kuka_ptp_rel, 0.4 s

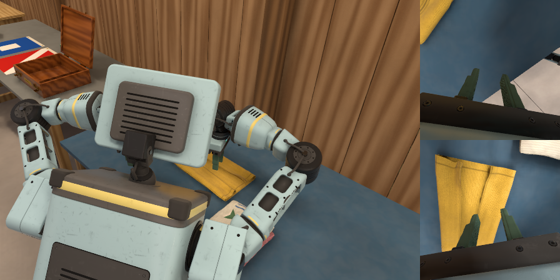R joints 151 31 -94 101 -68 94 -17, 499 -118 108, -1 1 -100, -100 6 1, 39. L joints 155 47 -90 126 111 -93 -4, 417 178 112, 10 -1 -99, -99 -11 -10, 40. Torso joints 229. Base. Camera -401 -343 872, 78 22 -58, 30 -95 3

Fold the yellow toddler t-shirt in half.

R: PTP_REL {A1 -1.93, A2 1.09, A3 0.89, A4 -3.89, A5 -0.49, A6 2.31, A7 -14.16}
R: GRIP(40.0)
L: PTP_REL {A1 -3.01, A2 -5.49, A3 2.90, A4 -1.95, A5 -1.24, A6 0.58, A7 11.61}
